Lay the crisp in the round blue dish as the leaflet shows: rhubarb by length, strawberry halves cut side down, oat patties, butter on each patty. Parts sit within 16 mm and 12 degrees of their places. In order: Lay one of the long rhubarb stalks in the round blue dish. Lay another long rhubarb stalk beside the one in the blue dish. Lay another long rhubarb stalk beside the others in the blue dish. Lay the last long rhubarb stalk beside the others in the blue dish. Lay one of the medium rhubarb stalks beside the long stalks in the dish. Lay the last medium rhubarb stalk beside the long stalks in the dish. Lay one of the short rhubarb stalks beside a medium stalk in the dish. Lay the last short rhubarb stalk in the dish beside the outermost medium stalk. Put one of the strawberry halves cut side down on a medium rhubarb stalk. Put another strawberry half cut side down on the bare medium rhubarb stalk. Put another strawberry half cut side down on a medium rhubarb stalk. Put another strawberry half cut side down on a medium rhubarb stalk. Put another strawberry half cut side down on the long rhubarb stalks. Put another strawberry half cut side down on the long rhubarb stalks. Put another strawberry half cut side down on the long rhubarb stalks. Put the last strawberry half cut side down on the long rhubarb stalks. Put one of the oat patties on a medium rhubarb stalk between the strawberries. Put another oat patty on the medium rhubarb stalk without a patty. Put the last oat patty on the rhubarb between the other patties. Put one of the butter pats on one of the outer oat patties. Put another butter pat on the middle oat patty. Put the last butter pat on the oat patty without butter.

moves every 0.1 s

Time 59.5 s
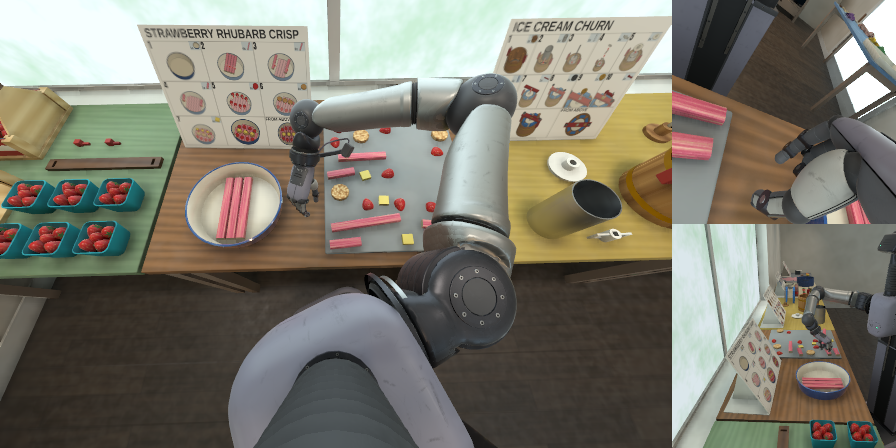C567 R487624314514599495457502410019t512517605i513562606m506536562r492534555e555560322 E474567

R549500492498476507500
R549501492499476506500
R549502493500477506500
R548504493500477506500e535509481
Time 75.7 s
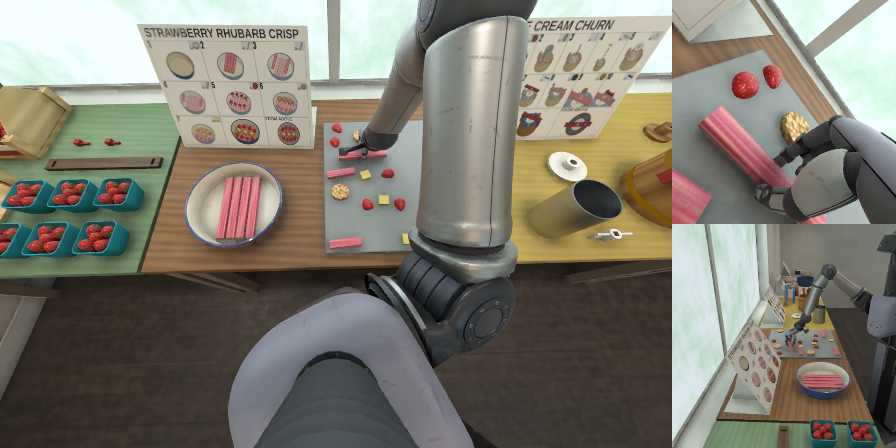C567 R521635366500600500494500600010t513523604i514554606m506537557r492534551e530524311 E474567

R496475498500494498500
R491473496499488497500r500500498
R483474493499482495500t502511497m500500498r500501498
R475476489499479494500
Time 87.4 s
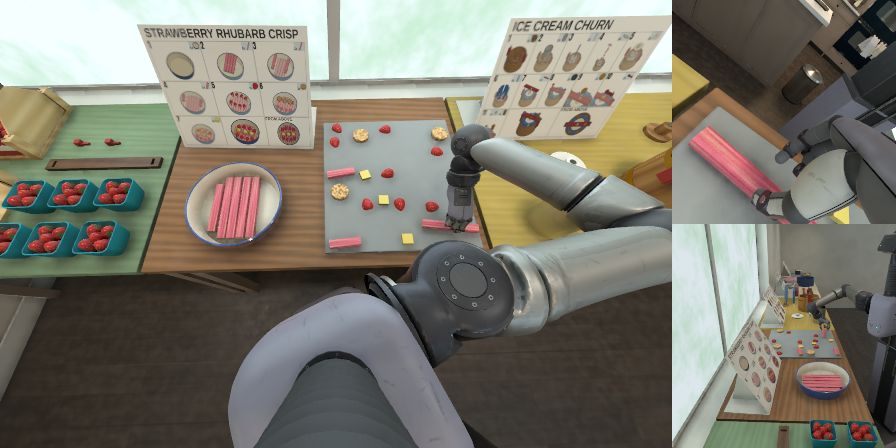C567 R577631306517599498488499401018t513518604i513562606m506536562r492534555e602566270 E474567

hold
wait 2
R500507500501499500500t500495500i500504499
R500514500
R500518500i500503500
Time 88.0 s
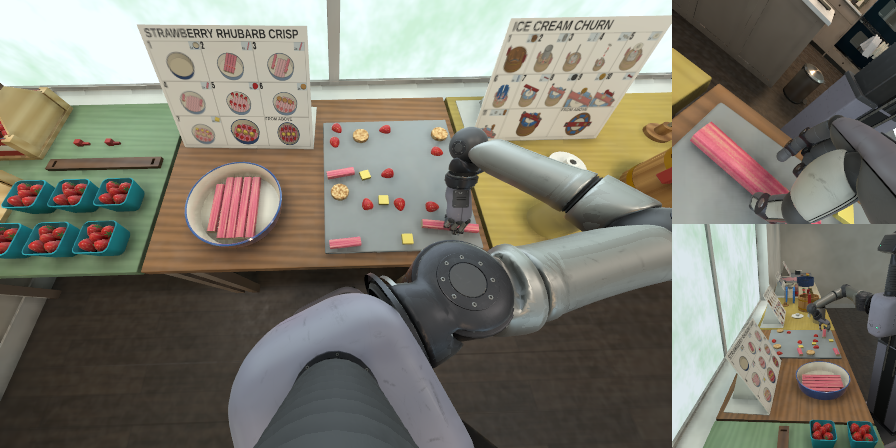C567 R577633307517599498489500401023t513515604i513564605m506536562r492534555e602567271 E474567

R500516500
R499510500
hold
R499501500
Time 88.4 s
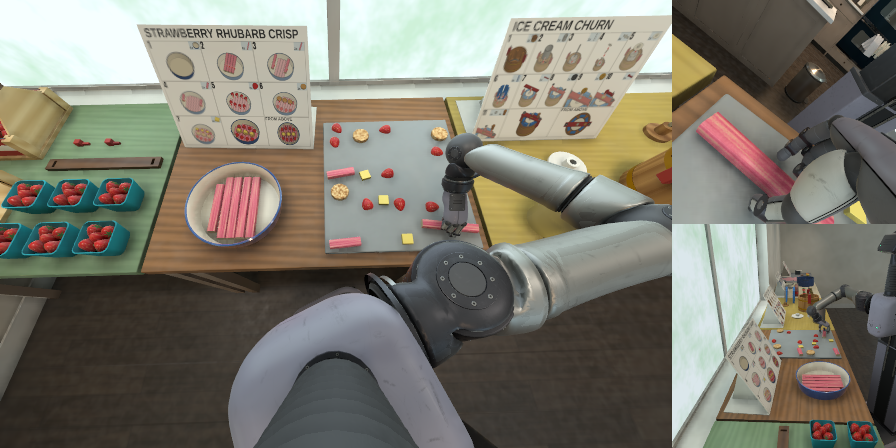C567 R577637307517599498489500401025t513513604i513565605m506536562r492534555e602567272 E474567

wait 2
Rt500505500i500495500
hold
Rt500505500i500495500
Rt500504500i500495500
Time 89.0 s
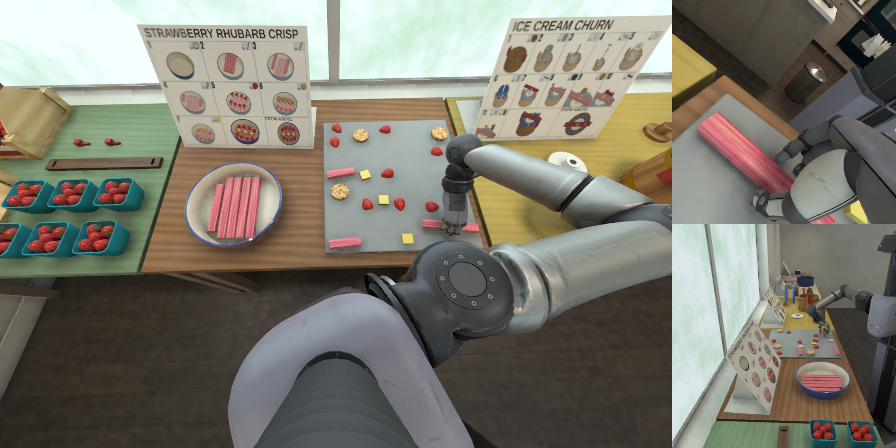C567 R577637307517599499489500401018t513518604i513561605m506536562r492534555e602567272 E474567

Rt500503500i500495500
Rt500503500i500495500
Rt500503500i500495500
Rt500504500i500495500
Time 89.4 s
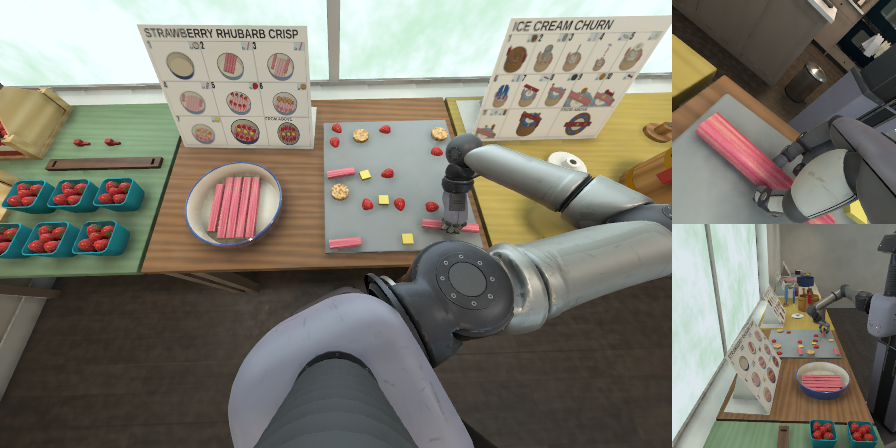C567 R577637307517599499489500401012t513521604i513555606m506536562r492534555e602567272 E474567

Rt500501500i500498499
Rt500504499i501494498m500500499r500500499
Rt500509498i501490497m500500497r500500497
Rt501511497i502489497
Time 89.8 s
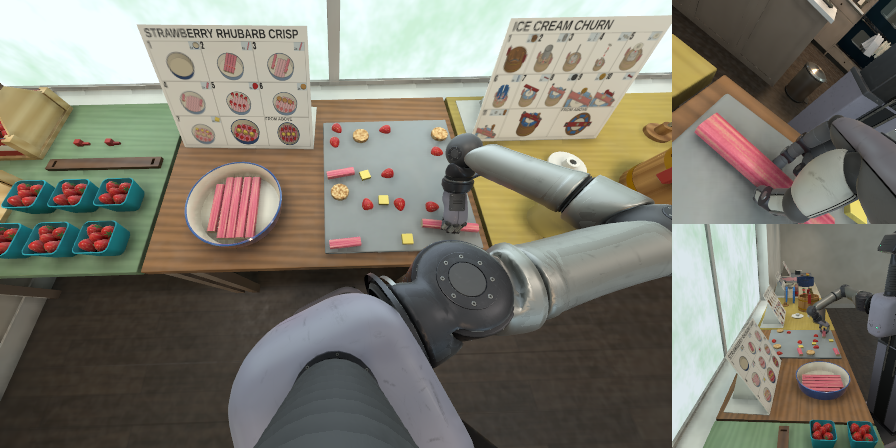C567 R577637307517599499489500401011t513521604i513554605m506536561r492534554e602567272 E474567

R499497500t501511497m500500497
R499494500t501512497i502489497m500500497r500500498
R499488500i501489497r500500498
R499482500m500500497r500500498
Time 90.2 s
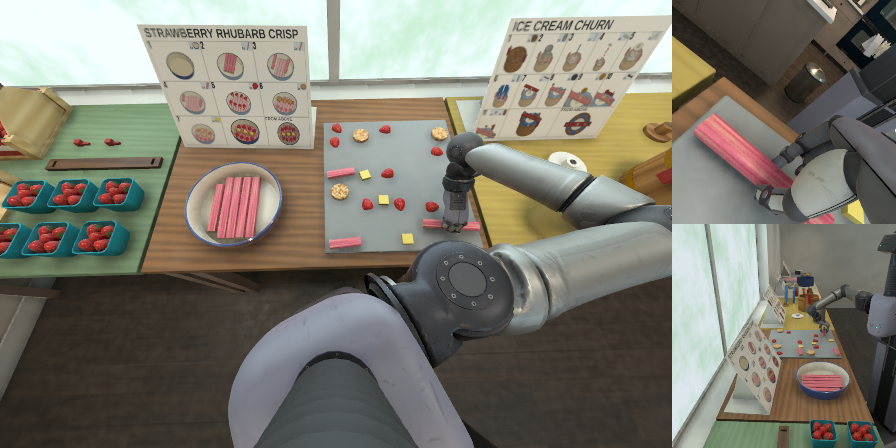C567 R577635307517599499489500401010t513522604i513553605m506536558r492534551e602567271 E474567

R492476499500503501500
R479472497500509503500m500500497r500500498
R462472496500514505500
R446477494500519506500
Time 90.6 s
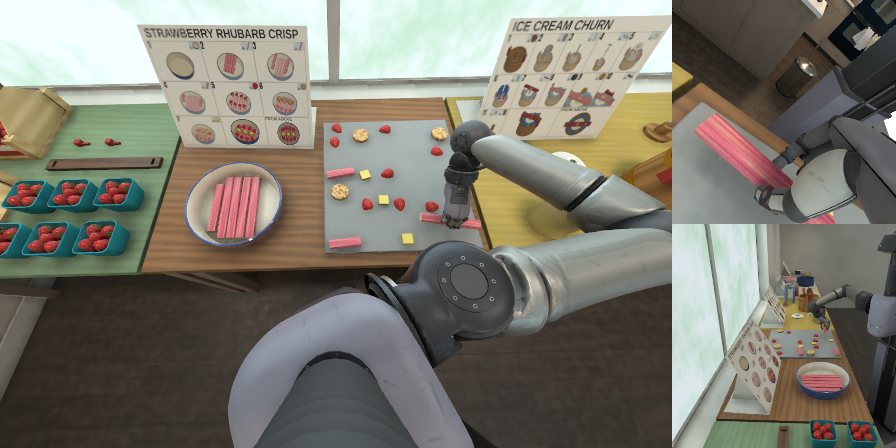C567 R572627306514599498482500402010t513522604i513553605m506536554r492534549e602567270 E474567

R436483494500521507500m500501499r500501498
R430489495499522508500
R427493497498523508500
R426497498497523508500
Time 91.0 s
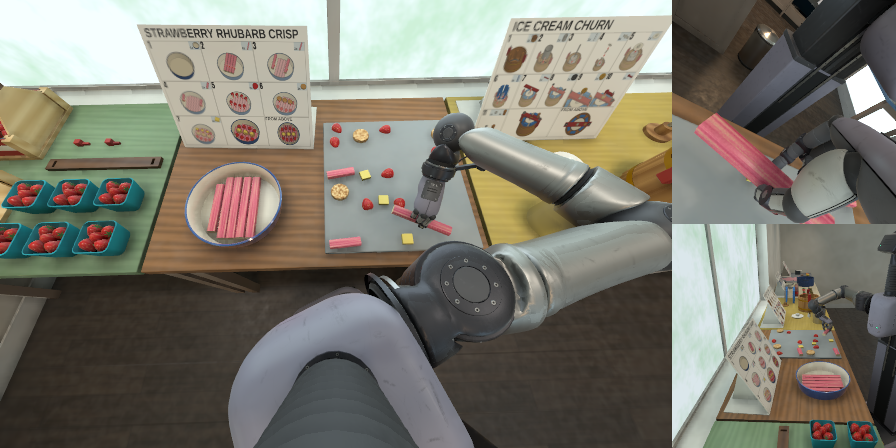C567 R550623305506600496459498409011t513522604i513553605m506537553r492535547e601568275 E474567

R426498500497523508500m500501499r499501500
R426499502497523508500
R425499504496523508500
R425500505496523508500
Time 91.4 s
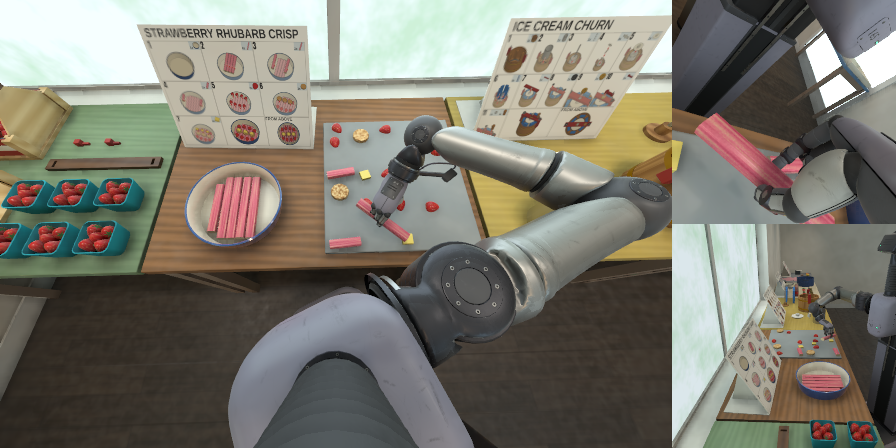C567 R526623305496600492438491422011t513522604i513553605m506538552r491536547e598569285 E474567

R426500508495523508500
R426500510495523508500
R427500512494523508500
R427500513494523507500
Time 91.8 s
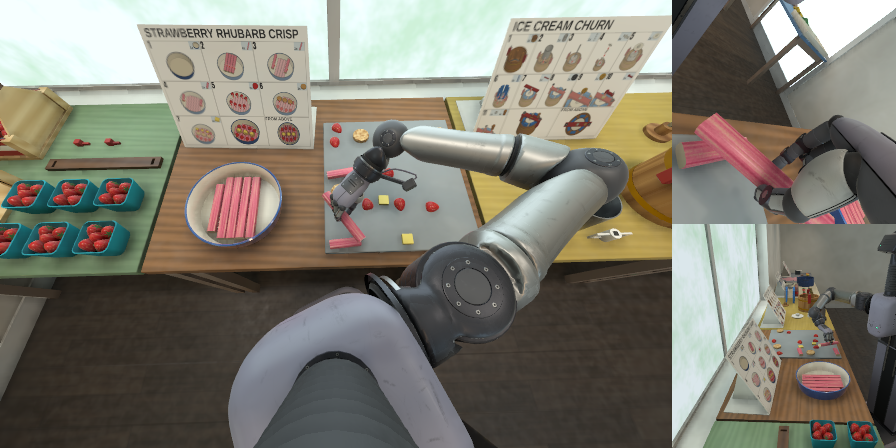C567 R502623308485598488422481441011t513522604i513553605m506538552r491536547e590570298 E474567

R427500515493523507500e466506537
R427500517493523507500e463507536
R428500519492523507500e460508534
R428500520492522507500e455507533
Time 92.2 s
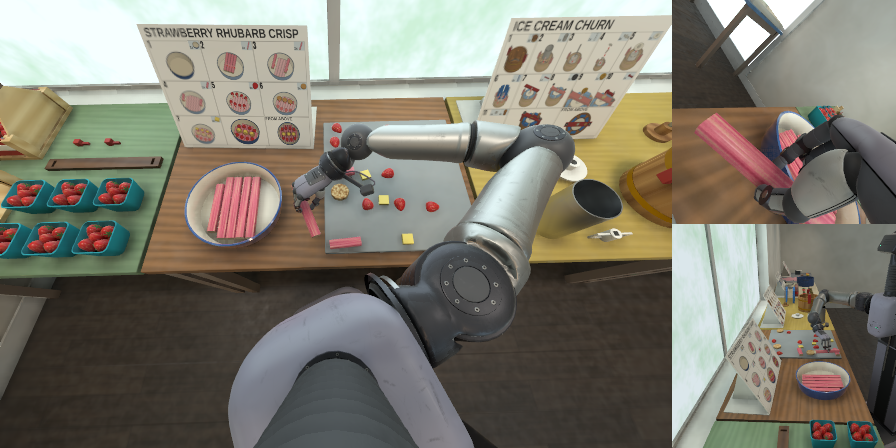C567 R479623314476596485411472464011t513522604i513553605m506538552r491536547e578571310 E474567

R430500522492522506500e453507530
R434500522492521506500e454504526
R443500520493518505500e458502521
R456500516494514504500
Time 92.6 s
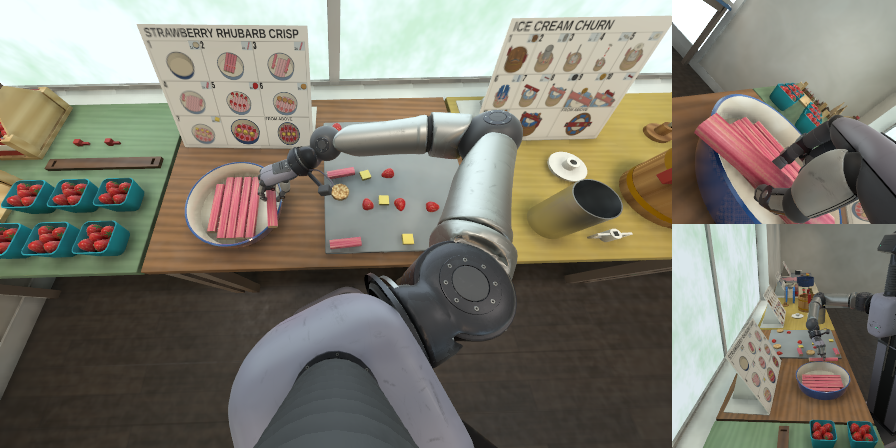C567 R458623321466593483407464488011t513522604i513553605m506538552r491536547e564573319 E474567

R471500511496509503500
hold
R493500502
hold
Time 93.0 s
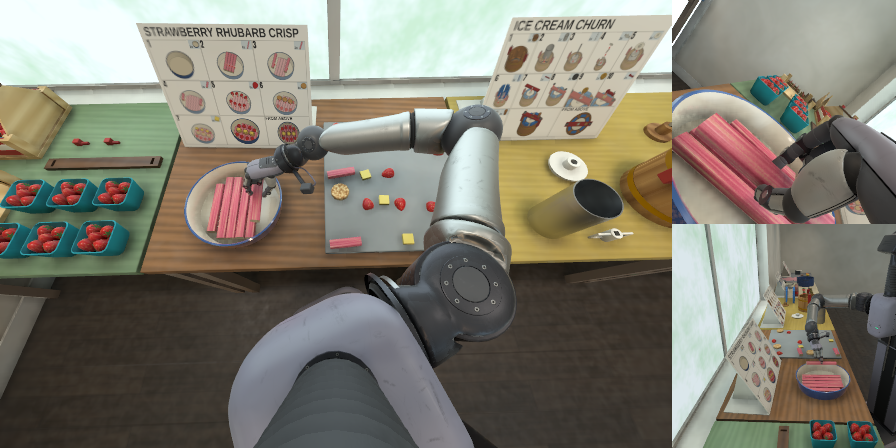C567 R451622323463591482408461496011t513522604i513553605m506538552r491536547e558573322 E474567

hold
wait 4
R500500498
hold
hold
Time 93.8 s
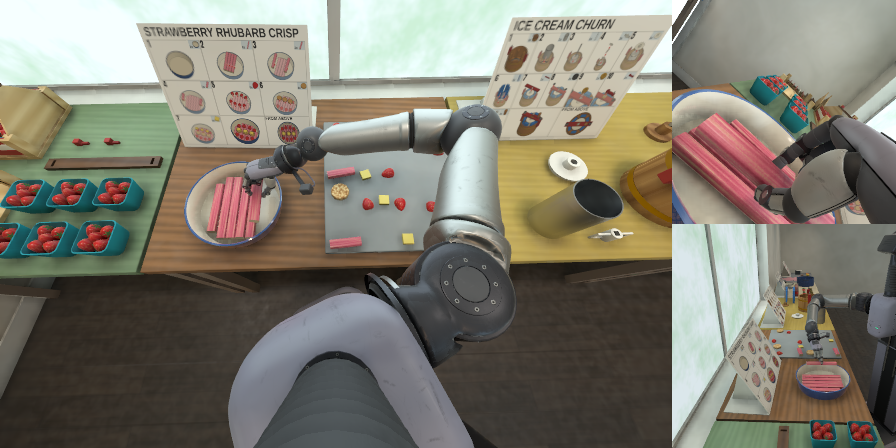C567 R450622323462591482408461496011t513522604i513553605m506538552r491536547e558573322 E474567

R500499499
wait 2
R500509499
R500519499499501500500
R500529499
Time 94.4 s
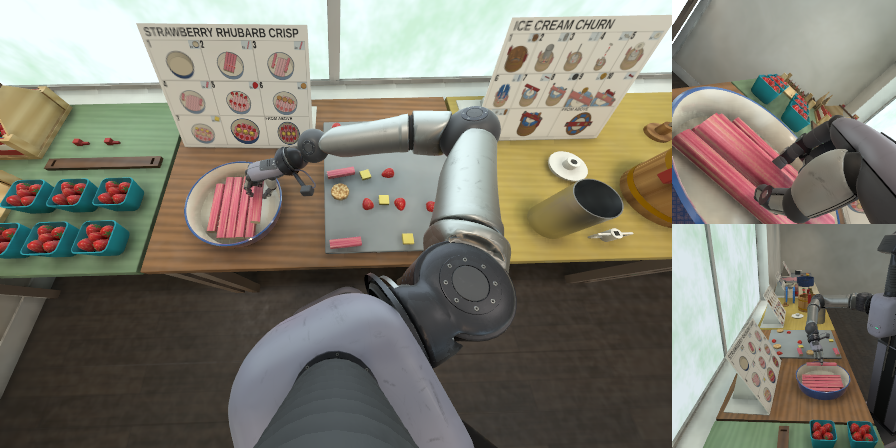C567 R451625323462591482408461497011t513522604i513553605m506538552r491536547e558574322 E474567

R499532500
R499529499499500500500
R499523499
R499515499
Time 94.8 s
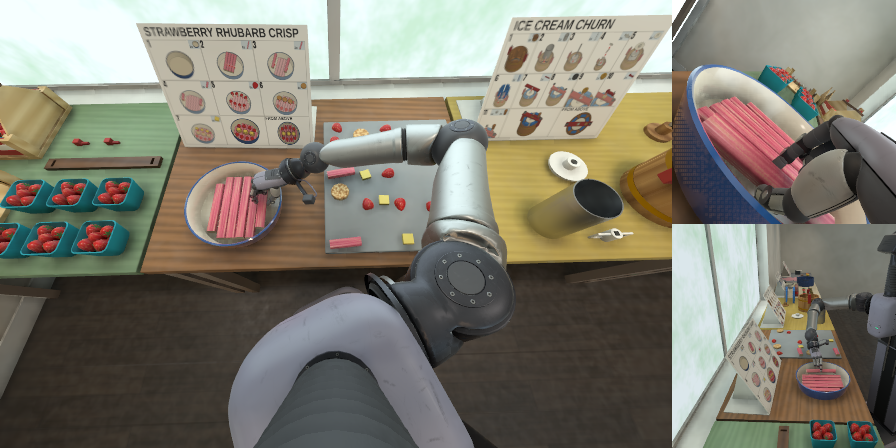C567 R450634323462591481408461498011t513522604i513553605m506538552r491536547e557580321 E474567

R499509499
R500507499
hold
hold
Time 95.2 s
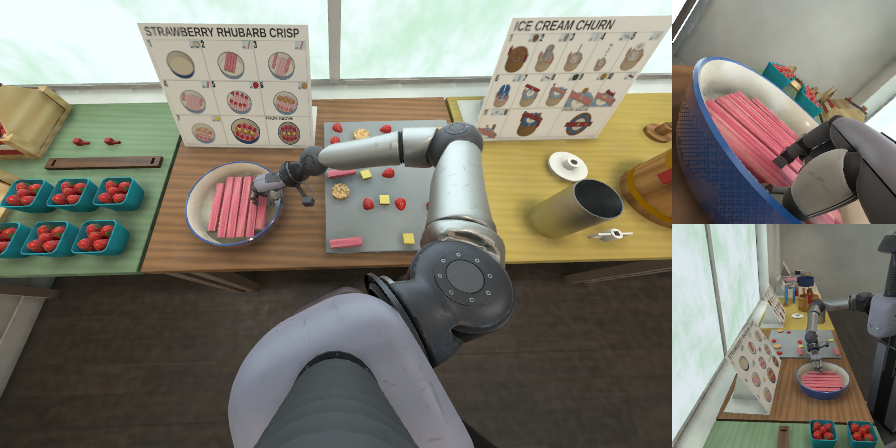C567 R450637323463591481408462498010t513523604i513554606m506538552r491536547e556581322 E474567

hold
R502500500t500507498i501491497
R502498500t500503499i500497499
R502495500t500499500i500501500
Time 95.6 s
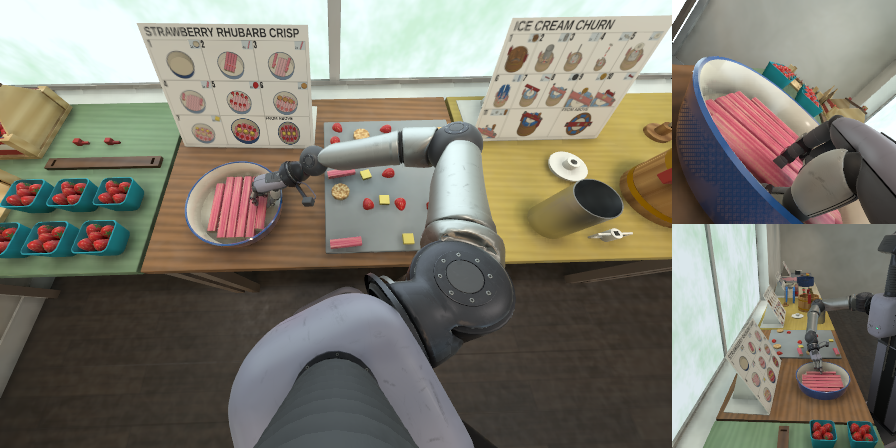C567 R450637323463591481408462498011t513523604i512555606m506538552r491536547e556581322 E474567

R502490500t500498500i500502500
R501483500t500496500i500502500
R502477500501500500500t500495500i500503500
R509472503502499498500t500495500i500505500m500499504r500499504
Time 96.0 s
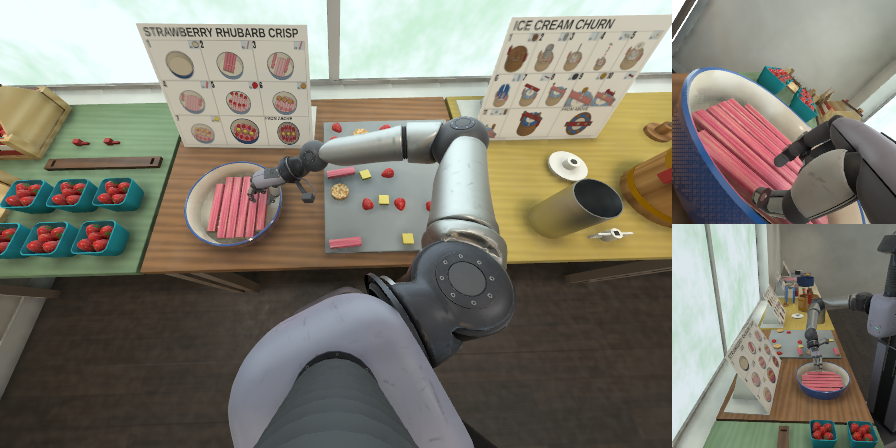C567 R450631324463591481408462498017t513519604i512559606m506538553r491536547e557578322 E474567

R519469508504498495500t500498500m500499505
R534473516505497492500m499500505r501499505e524479492
R547480522506496490500m499500505r501499504e532483487
R555489527507496489500i500500499m500500504r500499504e534488484
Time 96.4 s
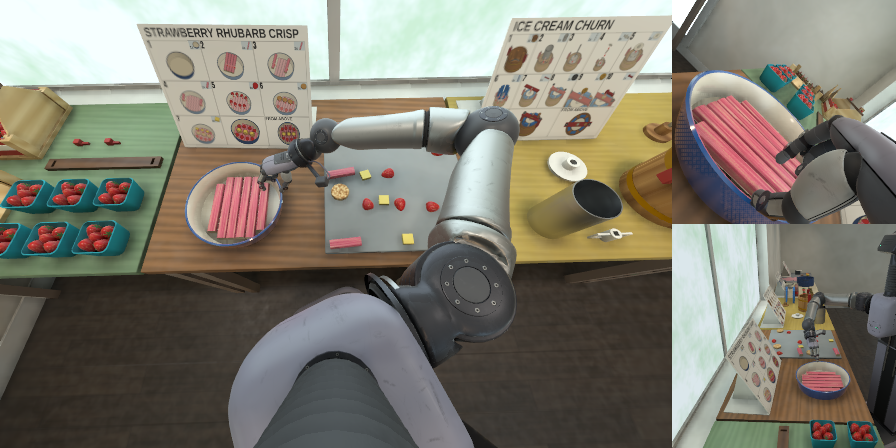C567 R462624329471595485405470492020t513517604i512562606m505537559r492534554e564572320 E474567

R558495528507496489500m500500502e532492483
R559498529507496488500i500499500m500500502r500500501e529493483
R559500529507496488500e526496483
R560502529507496488500
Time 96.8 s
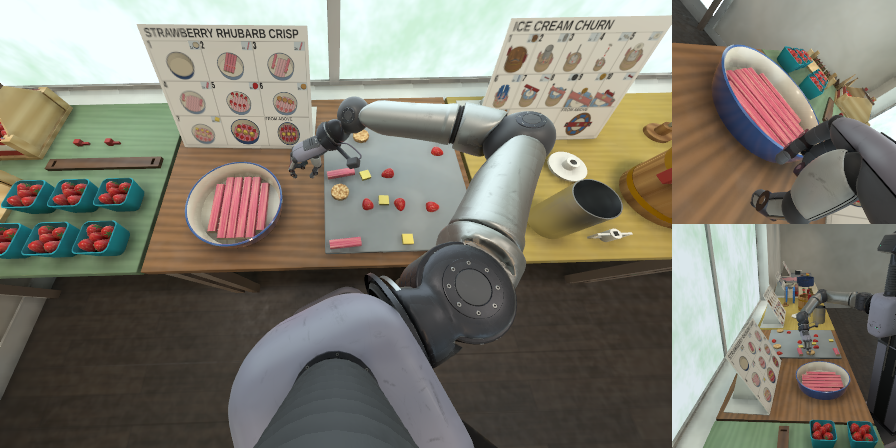C567 R482624339484598492402483486019t513517604i513561605m505537562r492534555e574569314 E474567

R559505528506496488500
R555509526506496489500
R549512524505496490500
R536515517504497491500
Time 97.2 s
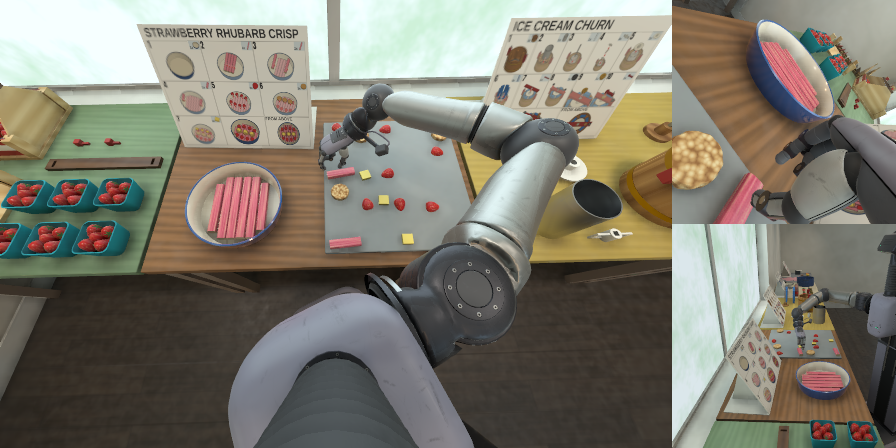C567 R500627348495600498402495481019t513517604i513561605m505537562r492534555e579569310 E474567

R523515511503498493500
R511511505502499496500
hold
hold
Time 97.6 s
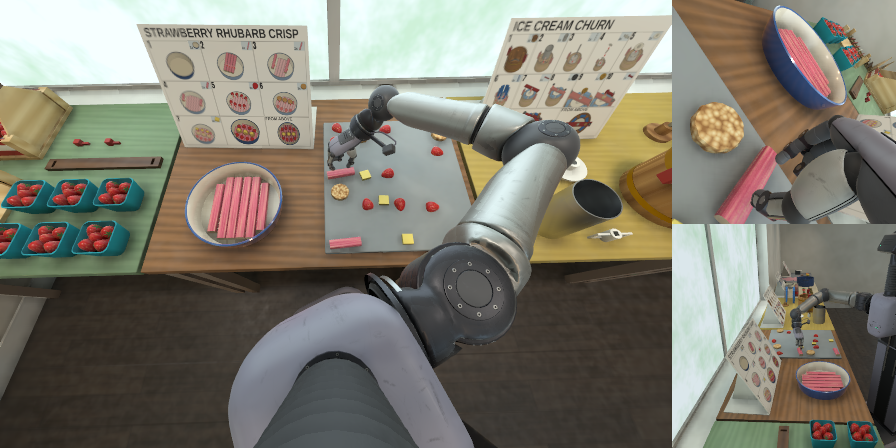C567 R505630350500600500402500480019t513517604i513561605m505537562r492534555e580569309 E474567

hold
hold
R499503499t500492500i500509500
R499508499t500483500i500517500
R499512500t500479501i500520500
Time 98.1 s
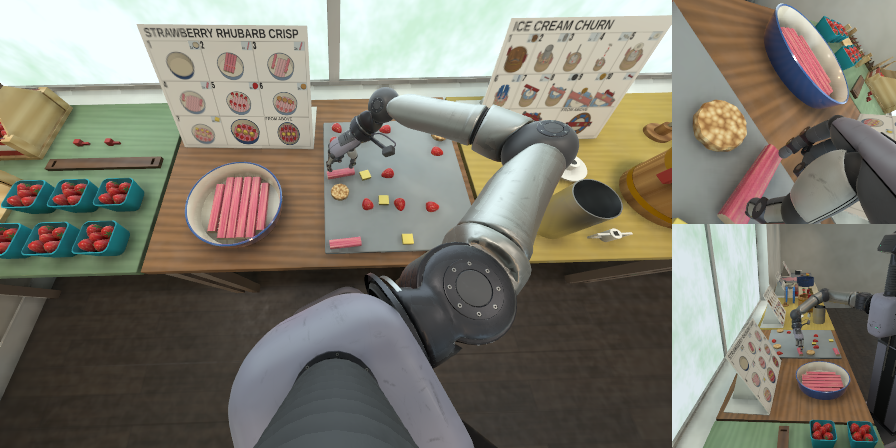C567 R505632350500600500402500480037t513506605i512574606m505537562r492534555e580569309 E474567

R499514500t500482500i500517499
R499514500t500488498i500512498
R499513499
hold
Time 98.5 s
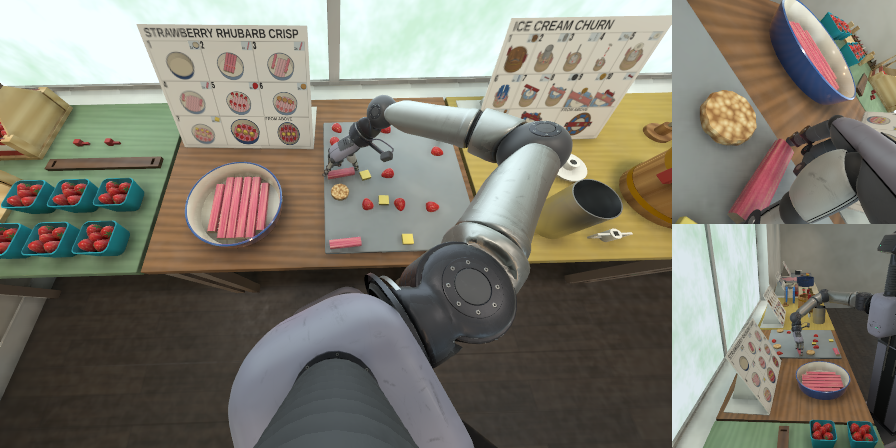C567 R504636350500600500402500480059t513491604i512588604m505537562r492534555e579570310 E474567

R499504499
Rt500499500
hold
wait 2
Rt500505501i500495501
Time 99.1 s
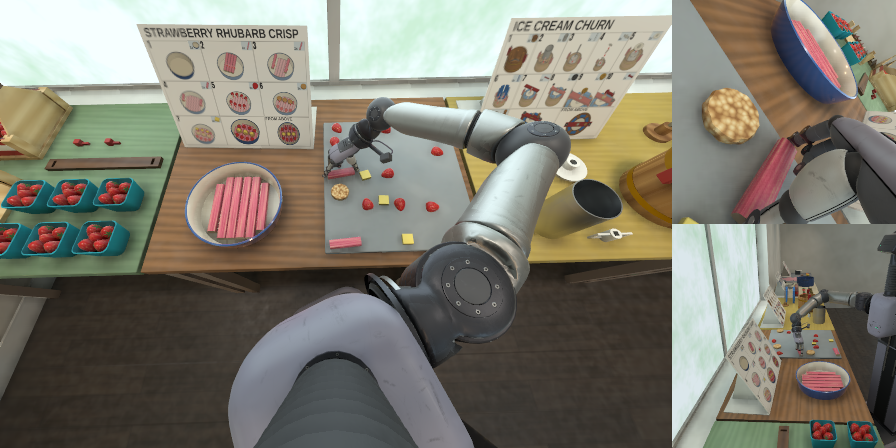C567 R504637350500600500402500480061t513489603i512588604m505537562r492534555e578570310 E474567

hold
Rt500501500i500499500
Rt500505502i500497501
Rt500511503i500493502m500500498r500500498
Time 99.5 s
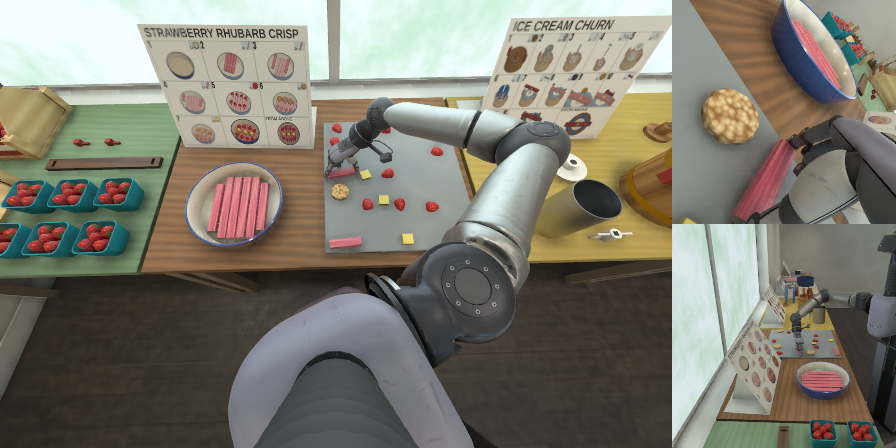C567 R504637350500600500402500480059t513490603i512584605m505537562r492534555e578570310 E474567

Rt500514503i500491502m500500497
R500498500t500513503r500500497
R500494500t500515503i500488502m500500497
R500488500t500513503r500500498
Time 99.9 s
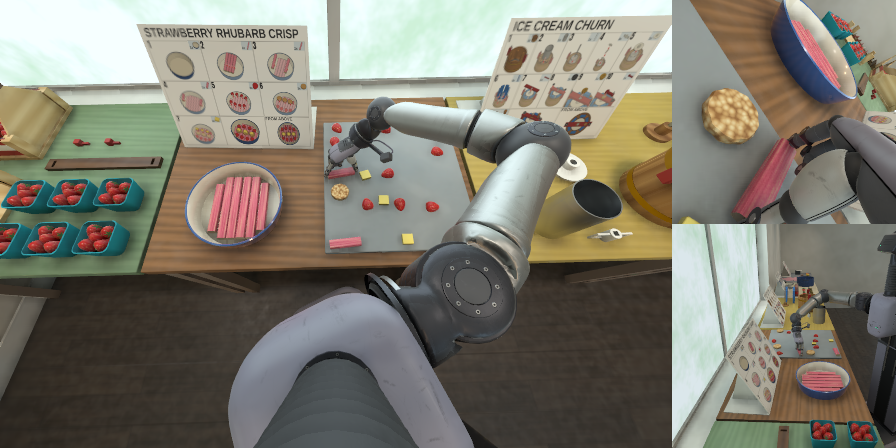C567 R505637350500600500402500480055t513493604i512584605m505537559r492534552e579570310 E474567

R499482499m500500497r500500498
R497478498500497500500
R493477495500491500500i501489502m500500498r500500498
R486478492500484500500m500500498r500500498
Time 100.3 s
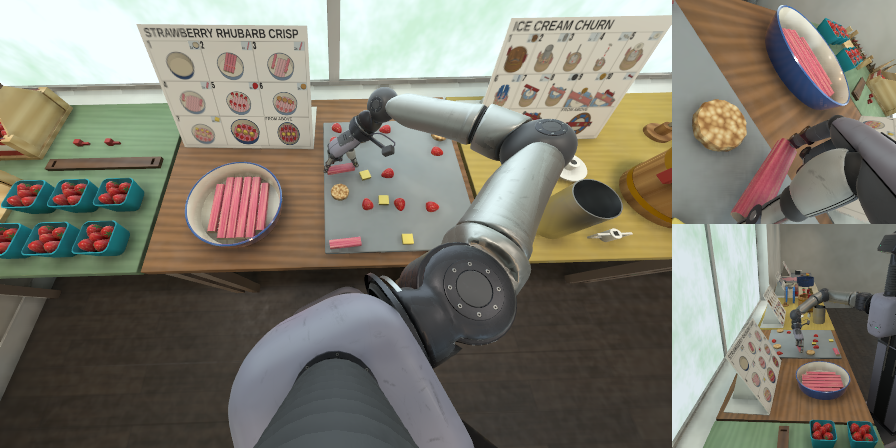C567 R504631350500600500403500477055t513492604i512583605m505537556r492534550e579569310 E474567

R479481488500479500500
R473485485500477500500m500500498r500501498e480499516
R470488483500476500500e476500518
R469492482500476500500e473501517
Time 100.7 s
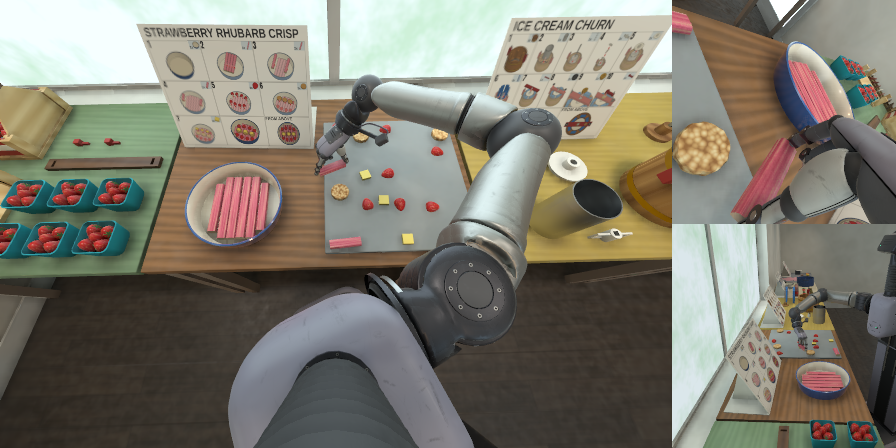C567 R496625345500600500411500454055t513492604i513583606m505537553r492535548e573568314 E474567

R469493482500475500500e470500518
R468495482500475500500i500489502r500501499
R468496482500475500500
R468497482500476500500
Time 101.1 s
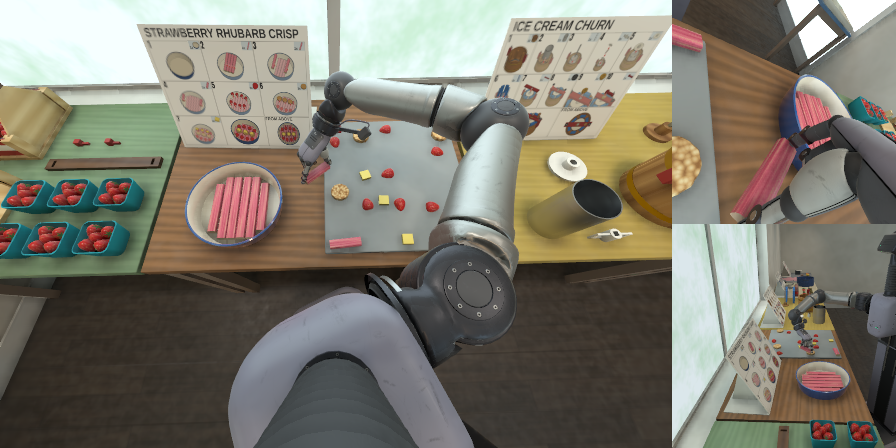C567 R486624340500600500427500431055t513493604i513583605m505537553r492536547e563568320 E474567

R468498481500476500500
R468498481500475500500
R468498481500475500500
R468499481500475500500
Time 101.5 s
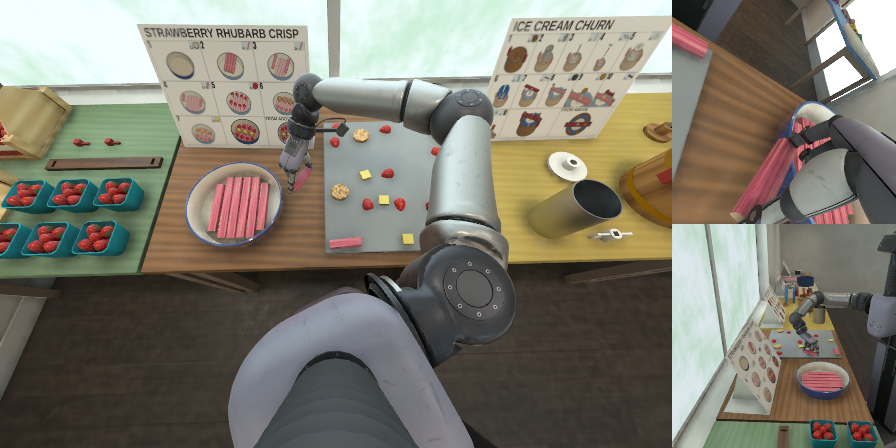C567 R476623334500600500449500414055t513493604i513583605m505537553r492536546e550567324 E474567

R468499481501476500500e459503507
R468499481501476500500e457503505
R468499482500476500500e455503502
R469499482500476500500e455504500
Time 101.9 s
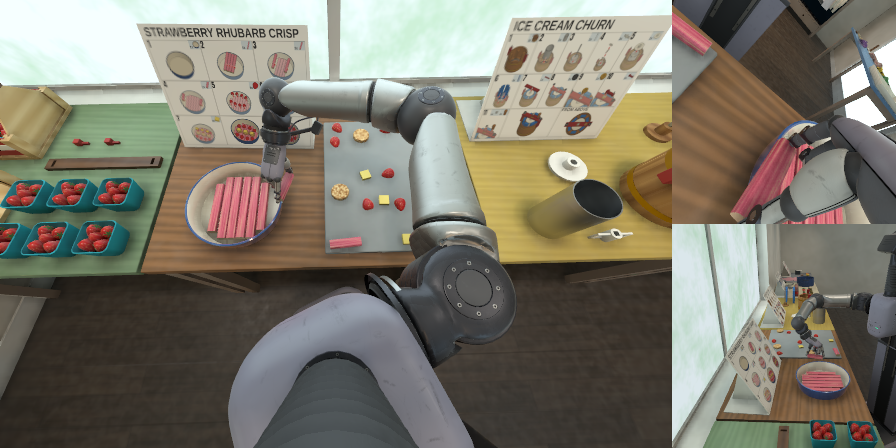C567 R466623329500600500475500403055t513493604i513583605m505537553r492536546e536568326 E474567

R470499482500477500500t501513503
R474499484500480500500
R480499488500485500500
R487499492501490501500
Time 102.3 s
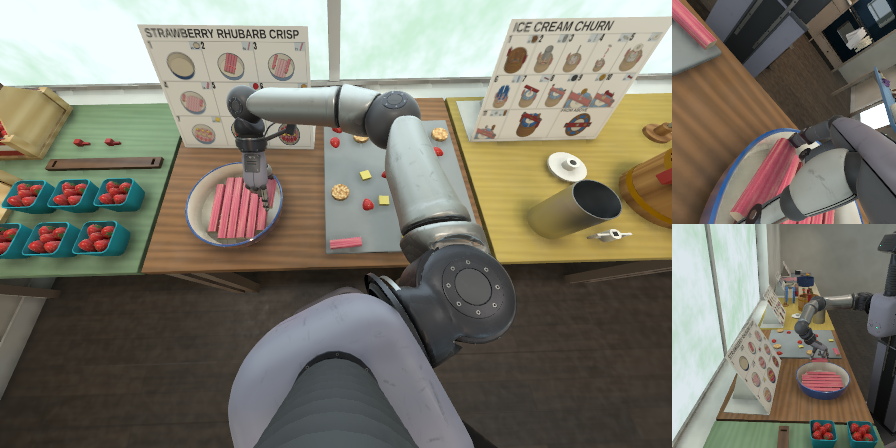C567 R457623324500600500498500400055t513493604i513584605m505537553r492536546e524569325 E474567

hold
hold
hold
hold
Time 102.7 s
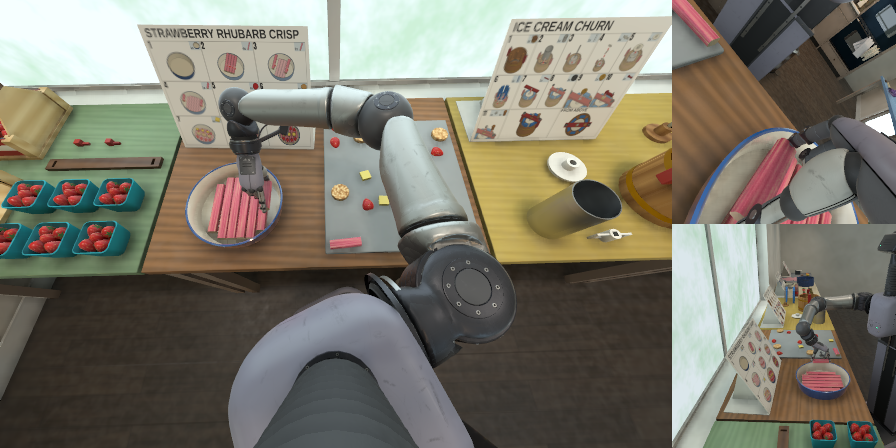C567 R456623323499600501503501400055t513493604i513584605m505537553r492536546e522569325 E474567

R501511499499500500500
R502523499499499501500
R503533499
R502535499
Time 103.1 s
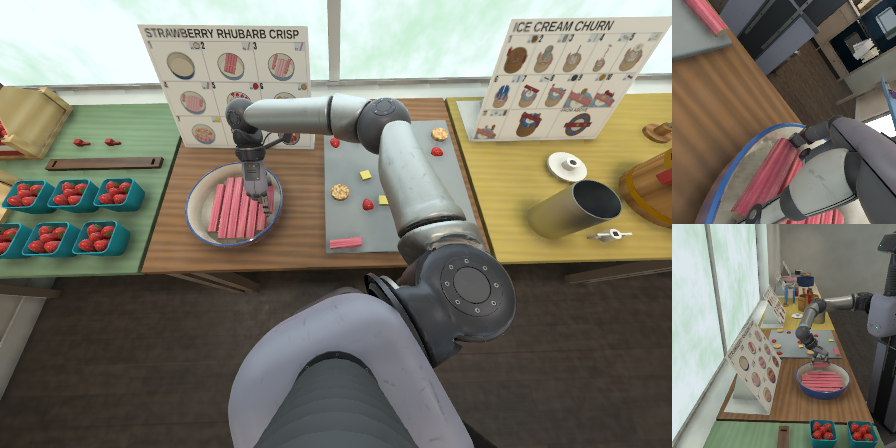C567 R456631323499600500503500400055t513493604i513584605m505537553r492536546e521572325 E474567

R501530499
R499523499
R498515499
R498509499
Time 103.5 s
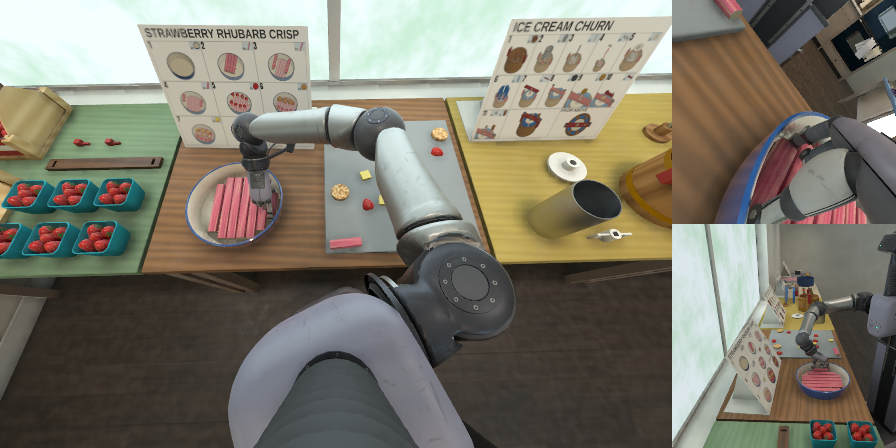C567 R456638323498600500503500400055t513493604i513584605m505537553r492536546e520576324 E474567

hold
hold
hold
R500500499t500507502i500494501
R500498499t500501500i500499500
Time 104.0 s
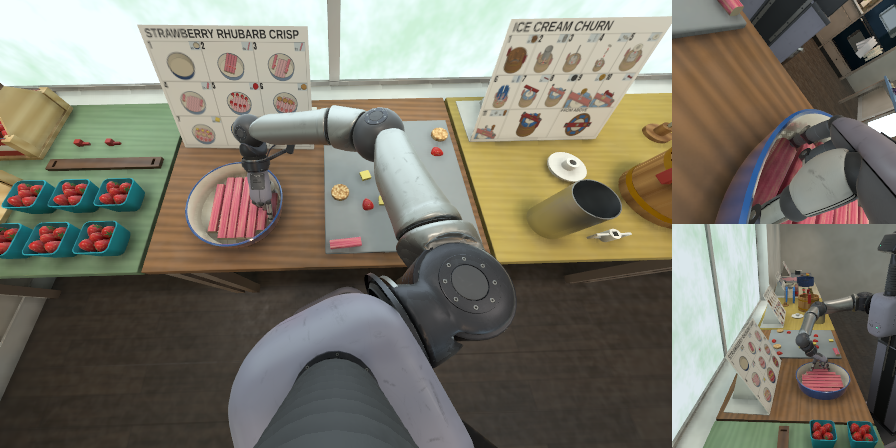C567 R456639323498600500503500400056t513492604i513584605m505537553r492536546e520576324 E474567

R500495499t500499500i500501500
R500491499t500499500i500503500
R500484499e504496501
R500478499500501500500
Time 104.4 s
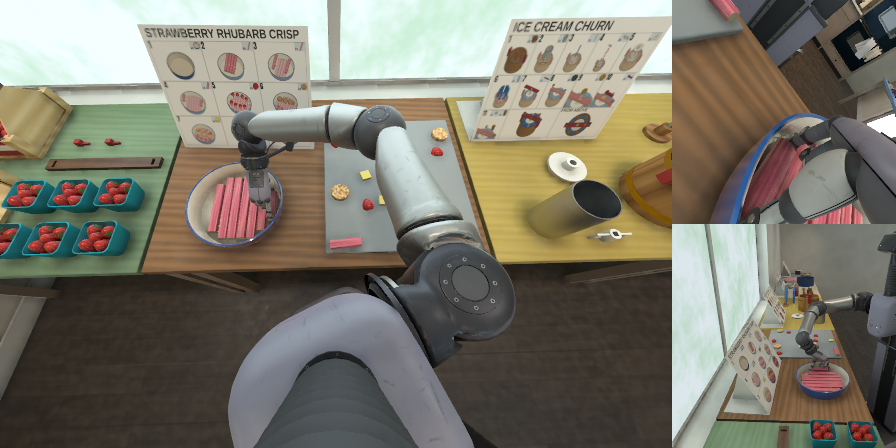C567 R456636323498600500503500400059t513490603i513586605m505537553r492536546e520575325 E474567

R501474499498506500500
R503472498497512499500
R509473494496518499500
R516475490495521498500i500502500
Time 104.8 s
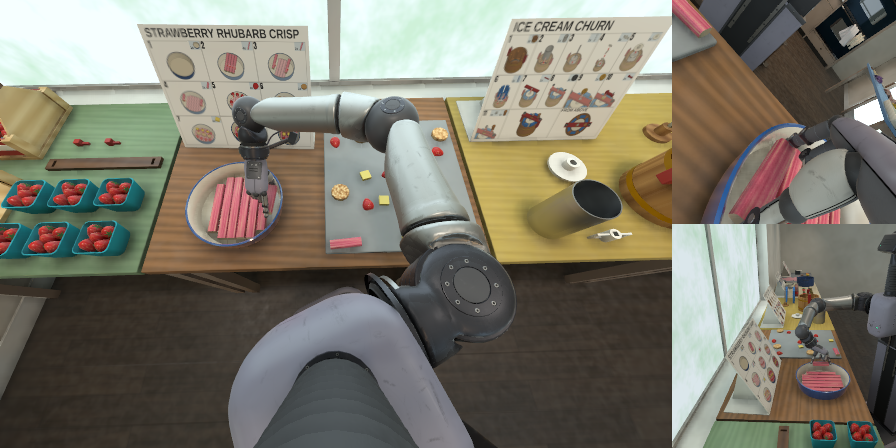C567 R458627322499600497490497401059t513490603i513586605m505537553r492536546e525572326 E474567

R523482487495523498500t500502501
R529490485494524498500
R531496483494524497500t500499500i500502500m500499504r500499504
R532498482494524497500m500499506e552501494
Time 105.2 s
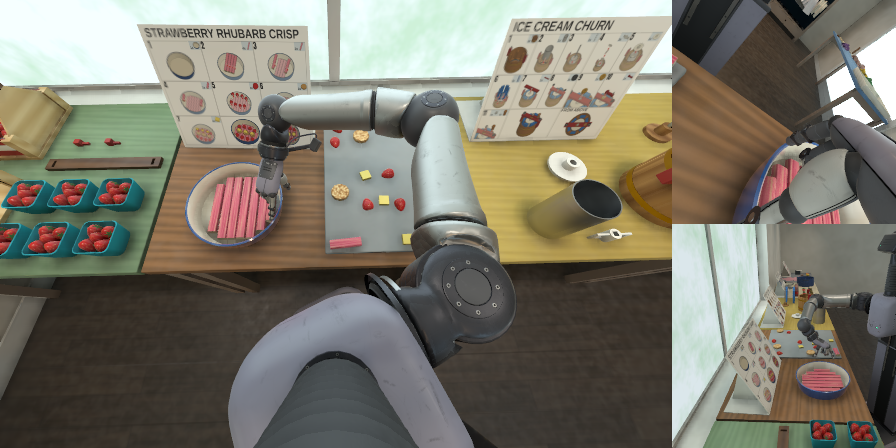C567 R467624317500600491464492407059t513491604i513589604m505536555r492535549e540569326 E474567

R532499481494524496500m500499506r500499504e551501491
R533499482494523496500t499499500m500500505r500499505e550501488
R533499482494523496500e549499485
R532500482495523496500m500501502r500500503e548499482
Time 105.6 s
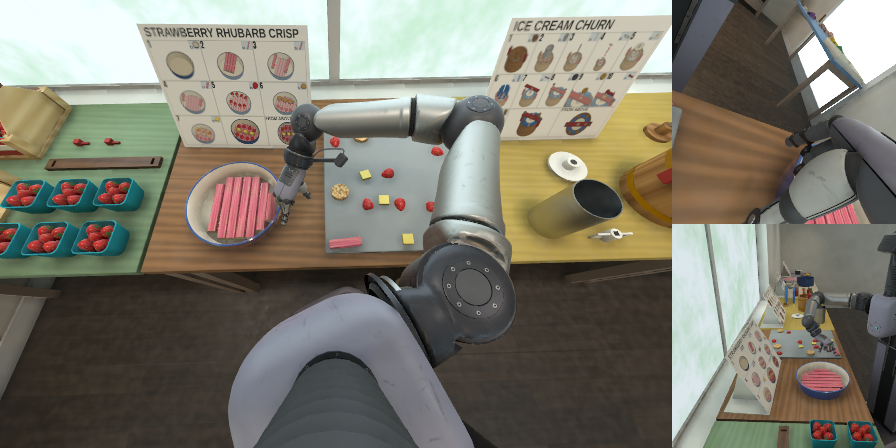C567 R476623312501599486443489419059t513489603i513587604m505536561r492534554e557569322 E474567

R532500481495524495500r500500502e547498479
R532500482495524494500m500500501e545500476
R532500482495524494500
R532500482495523494500
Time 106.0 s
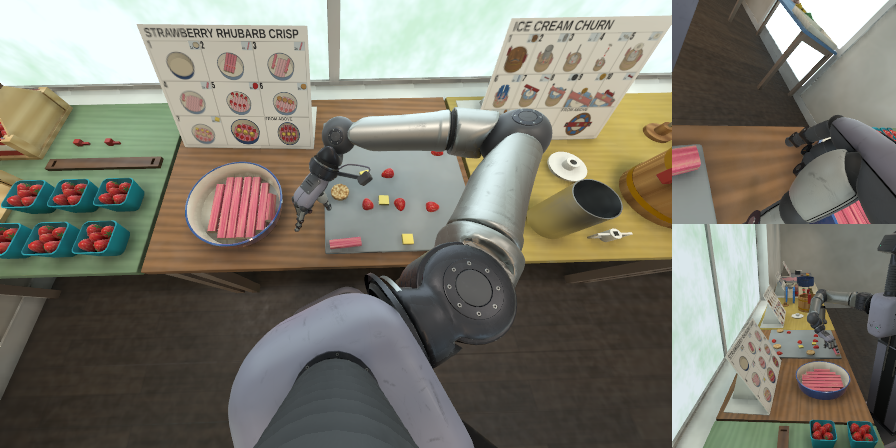C567 R488624306502598479420489441059t512490603i513587604m505536562r492534555e572569315 E474567

R532501482495523494500
R532502482495523494500
R531505482495523493500
R530507482495522493500
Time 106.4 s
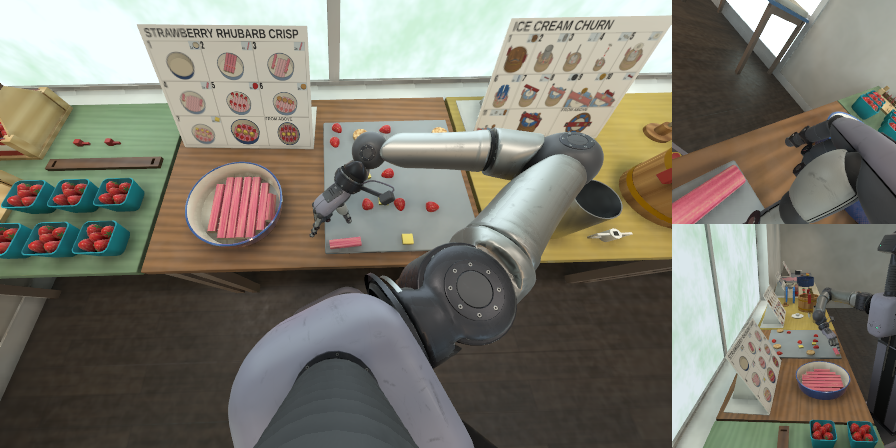C567 R497625301502597474408492461059t512490603i513587604m505536562r492534555e586569303 E474567

R527510484495521493500
R523513486496520493500
R516514490497516494500
R510512494497512495500
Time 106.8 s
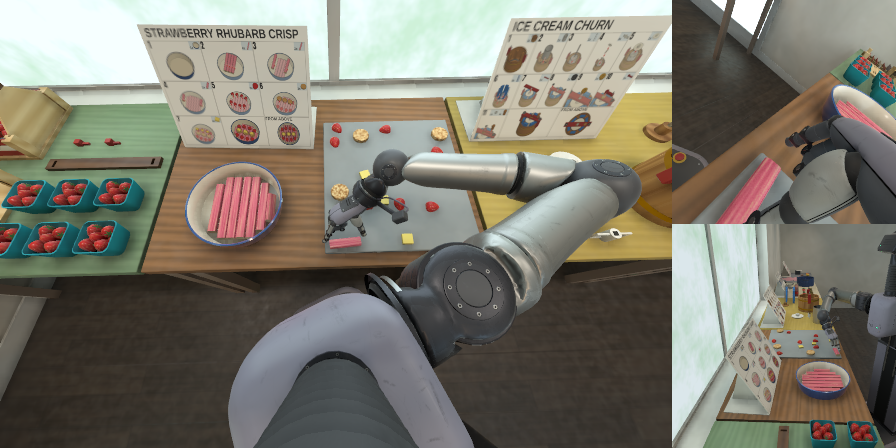C567 R506629296503595468401498485059t512490603i513587604m505536562r492534555e594570292 E474567

R504508497
R501504499
hold
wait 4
R499500501
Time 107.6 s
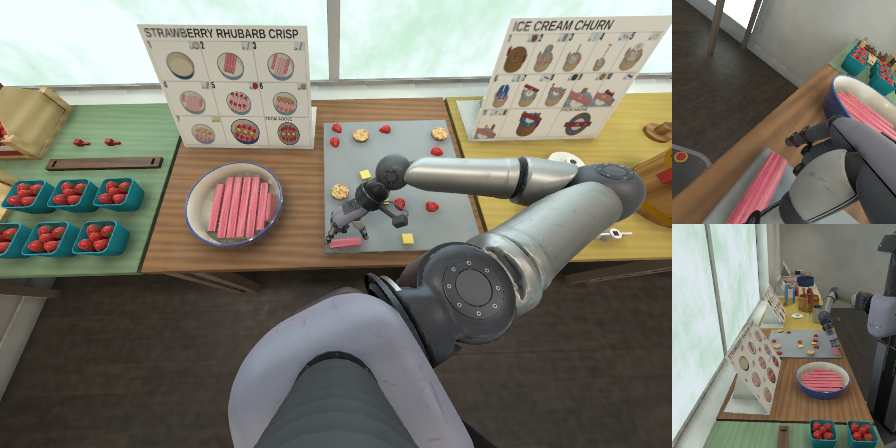C567 R507631295503594467401500489059t512490603i513587604m505536562r492534555e595571290 E474567

hold
hold
hold
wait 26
R499508499
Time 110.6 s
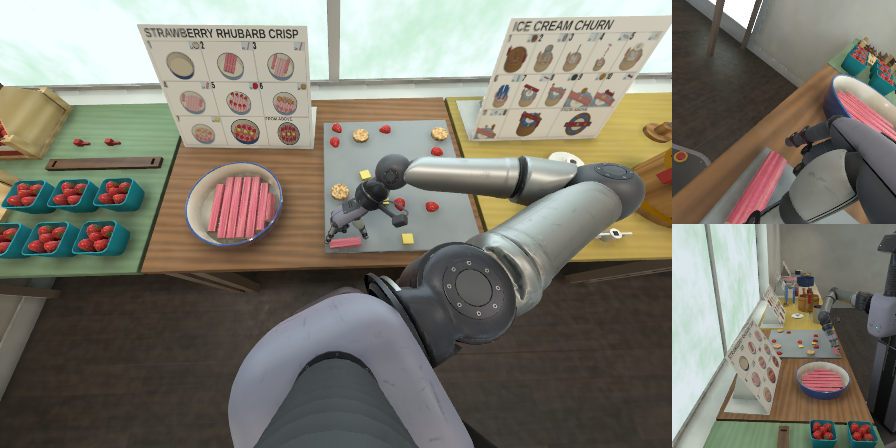C567 R507631296503594467401500489059t512490603i513587604m505536562r492534555e595571291 E474567

R498516499501500499500
R499520499
R499517500
R499511500
